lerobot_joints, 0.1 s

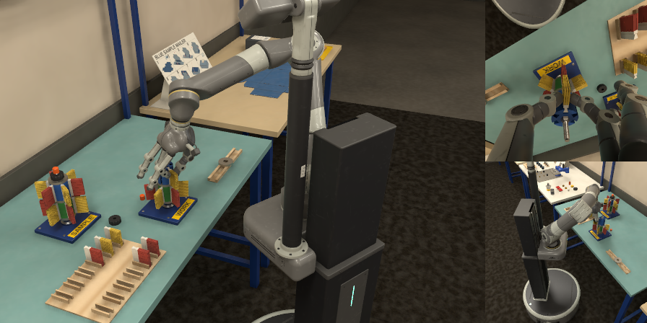R joints 44 41 107 126 -74 77 -30, 398 267 174, 20 12 -97, -8 99 10, 10, tips 0 -18 175, 30 95 176, 0 15 178, -30 95 176. Torso joints 691. Base. Camera -800 831 986, 70 -49 -51, -58 -82 -1
{"j1.pos": 44.0, "j2.pos": 40.8, "j3.pos": 106.6, "j4.pos": 126.0, "j5.pos": -74.1, "j6.pos": 76.5, "j7.pos": -29.5, "grip.pos": 6, "thumb_x.pos": 0.0, "thumb_y.pos": -17.7, "thumb_z.pos": 175.4, "index_x.pos": 30.3, "index_y.pos": 95.2, "index_z.pos": 176.4, "middle_x.pos": 0.0, "middle_y.pos": 15.2, "middle_z.pos": 177.8, "ring_x.pos": -30.3, "ring_y.pos": 95.0, "ring_z.pos": 176.0, "t1.pos": 690.8, "forward.pos": 0.0, "left.pos": 0.0, "turn_left.pos": 0.0}

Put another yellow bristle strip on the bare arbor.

{"j1.pos": 44.8, "j2.pos": 40.5, "j3.pos": 108.1, "j4.pos": 125.5, "j5.pos": -73.5, "j6.pos": 77.7, "j7.pos": -30.4, "grip.pos": 13, "thumb_x.pos": 0.0, "thumb_y.pos": -23.6, "thumb_z.pos": 175.4, "index_x.pos": 30.3, "index_y.pos": 112.2, "index_z.pos": 167.4, "middle_x.pos": 0.0, "middle_y.pos": 20.7, "middle_z.pos": 178.1, "ring_x.pos": -30.3, "ring_y.pos": 111.0, "ring_z.pos": 167.0, "t1.pos": 690.9, "forward.pos": 0.1, "left.pos": 0.0, "turn_left.pos": 0.0}
